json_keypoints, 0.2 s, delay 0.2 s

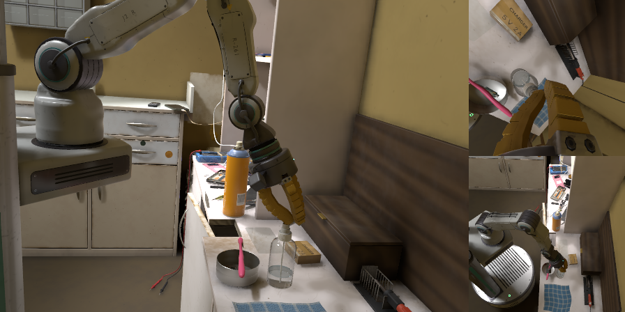R 272 -450 144, 22 -45 -86, 37 -78 50, 0. Camera -442 -773 456, 80 55 -24, 58 -81 8
{"arm": {"points": [246.2, -395.5, 248.1, 268.3, -442.1, 139.3, 275.7, -457.9, 149.4]}}

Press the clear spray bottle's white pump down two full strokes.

{"arm": {"points": [245.5, -394.6, 259.4, 267.1, -440.7, 150.2, 274.6, -456.9, 160.5]}}
